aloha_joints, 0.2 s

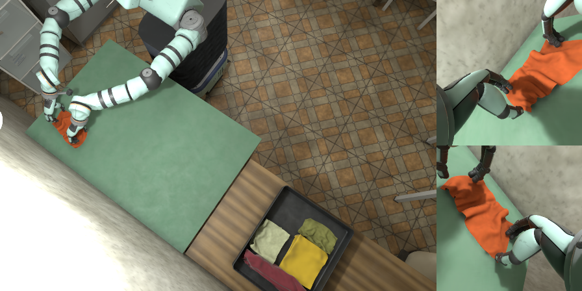R joints 116 40 -79 56 90 -69 62, 806 -88 13, 2 1 -100, 99 10 2, 41, tips 12 12 104, 17 66 105, 3 65 105. L joints 120 33 -81 43 96 -68 53, 820 63 27, 2 0 -100, -99 14 -2, 40, tips 13 -13 104, 18 -66 105, 3 -66 105. Torso joints 39. Base. Camera 756 781 1245, -20 -15 -97, -57 82 -1
[2.092, 0.568, -1.416, 0.751, 1.678, -1.181, 0.923, 0.50, 0.013, -0.013, 0.104, 0.018, -0.066, 0.105, 0.003, -0.066, 0.105, 2.027, 0.693, -1.372, 0.971, 1.569, -1.212, 1.074, 0.51, 0.012, 0.012, 0.104, 0.017, 0.066, 0.105, 0.003, 0.065, 0.105, 0.039, 0.000, 0.000, 0.000]

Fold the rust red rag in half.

[2.076, 0.550, -1.420, 0.735, 1.659, -1.158, 0.921, 0.50, 0.012, -0.013, 0.104, 0.018, -0.066, 0.105, 0.003, -0.066, 0.105, 2.023, 0.693, -1.373, 0.972, 1.563, -1.206, 1.072, 0.51, 0.011, 0.012, 0.104, 0.017, 0.066, 0.105, 0.003, 0.066, 0.105, 0.039, 0.000, 0.000, 0.000]
